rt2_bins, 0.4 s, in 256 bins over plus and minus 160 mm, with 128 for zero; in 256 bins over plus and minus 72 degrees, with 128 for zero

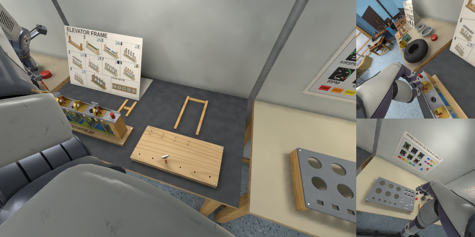R 392 -470 557, 0 0 -100, 100 0 0, 96, tips 15 -12 123, 21 106 124, 4 106 125, -13 107 122, -28 104 102. L 235 845 287, 1 -1 -100, 20 -98 1, 0, tips 15 -39 124, 24 -54 125, 6 -54 125, -10 -43 56, -22 -42 51. Base. Camera 113 42 701, 51 34 -79, 56 -83 0

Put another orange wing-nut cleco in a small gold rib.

0 128 128 128 128 128 128 0 128 128 128 128 128 128 128 128 128 128 128 128 128 128 128 115 146 102 128 128 156 255 128 128 128 128 128 128 128 128 128 128 128 128 128 128 128 128 128 128
